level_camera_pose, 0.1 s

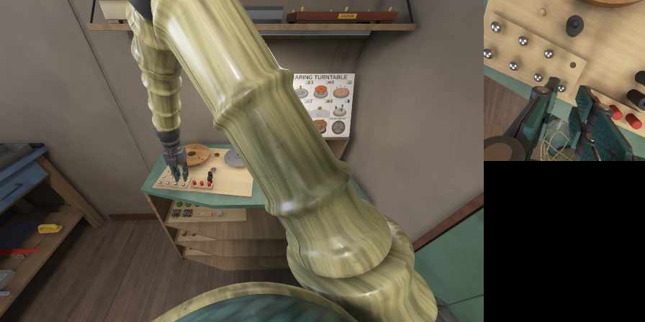R -276 531 553, 0 100 0, 100 0 5, 24. Camera 614, 0 63 78, 100 0 0
R431633388500600500600500505024

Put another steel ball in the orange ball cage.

R431633388499600500600501505024
